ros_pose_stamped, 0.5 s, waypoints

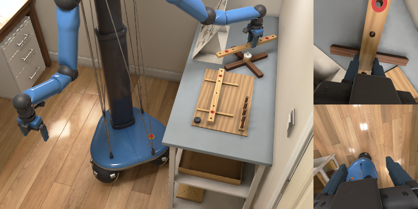R 378 -512 953, 0 0 -100, -62 -79 0, 94. L 121 794 920, 0 0 -100, 100 8 0, 31. Base. Camera 1509 -334 2229, -64 23 -73, 36 93 -1
right_pose: {position: {x: 0.3778, y: -0.5123, z: 0.9526}, orientation: {x: 0.946, y: -0.325, z: 0.000, w: 0.001}}
right_gripper: {position: 0.0940}
left_pose: {position: {x: 0.1207, y: 0.7938, z: 0.9195}, orientation: {x: 0.680, y: 0.733, z: -0.001, w: 0.000}}
left_gripper: {position: 0.0314}
base: {forward: 0.0000, left: 0.0000, turn_left: 0.000}

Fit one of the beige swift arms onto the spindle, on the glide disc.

right_pose: {position: {x: 0.3779, y: -0.5129, z: 0.9503}, orientation: {x: 0.946, y: -0.325, z: 0.003, w: -0.001}}
left_pose: {position: {x: 0.1205, y: 0.7938, z: 0.9173}, orientation: {x: 0.680, y: 0.733, z: -0.001, w: 0.001}}
left_gripper: {position: 0.0000}
base: {forward: 0.0000, left: 0.0001, turn_left: -0.001}
